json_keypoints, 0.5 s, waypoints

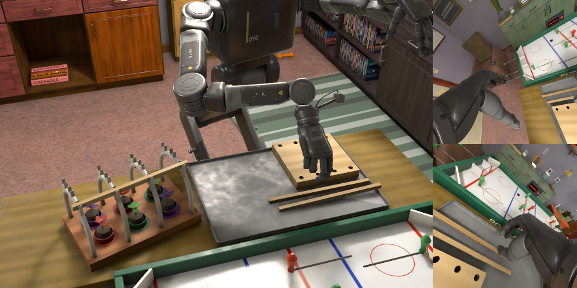R 603 -173 118, 0 -1 -100, 97 -23 0, 24, tips 15 28 124, 24 66 126, 7 66 125, -10 40 66, -22 40 59. L 599 81 427, 0 0 -100, -100 0 0, 96, tips 15 12 123, 21 -106 124, 4 -106 125, -13 -107 122, -28 -104 102. Base. Camera 1406 -931 979, -71 40 -58, 50 87 -2
{"right": {"points": [603.0, -171.9, 237.5, 581.5, -167.6, 117.5, 624.1, -177.8, 117.5], "thumb": [14.8, 27.5, 123.9], "index": [23.8, 66.2, 125.6], "middle": [6.8, 66.4, 125.5], "ring": [-9.8, 40.2, 66.0], "little": [-21.6, 39.5, 58.9]}, "left": {"points": [599.7, 80.6, 546.7, 541.2, 80.9, 427.0, 657.2, 81.0, 426.5], "thumb": [15.1, 12.0, 123.1], "index": [21.1, -105.7, 124.2], "middle": [4.0, -106.2, 125.3], "ring": [-12.5, -106.9, 121.5], "little": [-28.1, -104.4, 102.2]}, "base": [0.0, 0.0, 0.000]}

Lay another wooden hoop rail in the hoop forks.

{"right": {"points": [617.5, -125.0, 184.7, 596.3, -119.2, 64.7, 638.9, -130.2, 64.7], "thumb": [15.1, 28.0, 124.0], "index": [23.8, 66.3, 125.6], "middle": [6.8, 66.3, 125.5], "ring": [-9.8, 40.6, 65.8], "little": [-21.7, 39.6, 59.0]}, "left": {"points": [599.2, 80.9, 546.3, 540.9, 81.0, 426.5, 656.9, 81.1, 426.2]}, "base": [-0.4, -0.2, 0.000]}
